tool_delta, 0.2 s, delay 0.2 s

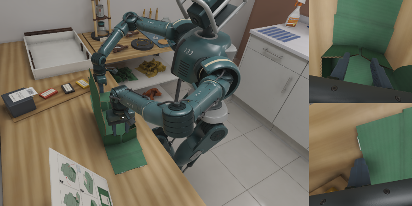R -257 777 1027, 0 100 1, 39 1 -92, 0. L -98 713 655, -2 100 1, -92 -2 -39, 44. Base. Camera 1614, 5 64 77, 100 -7 0

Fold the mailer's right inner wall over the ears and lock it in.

R498512477498500500501 L503499518502501500499 B500500500
